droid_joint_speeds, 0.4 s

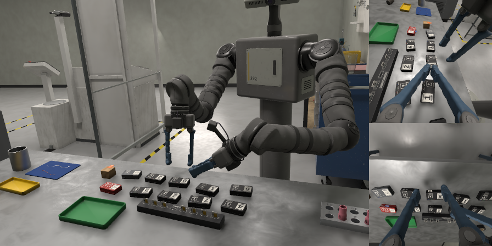R joints 49 -9 -26 77 72 -144 53, 629 11 61, 21 11 -97, -60 80 -4, 60. L joints 44 29 -30 77 -118 86 -80, 656 119 67, 22 -79 -57, -96 -27 0, 2. Camera 1209 731 475, -62 -73 -29, -74 67 -7

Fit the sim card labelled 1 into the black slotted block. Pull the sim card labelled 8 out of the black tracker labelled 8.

[0.07, 0.07, -0.12, -0.07, 0.16, 0.01, 0.20, 0.52, 0.02, -0.02, -0.02, -0.04, 0.00, 0.01, -0.05, 0.95]
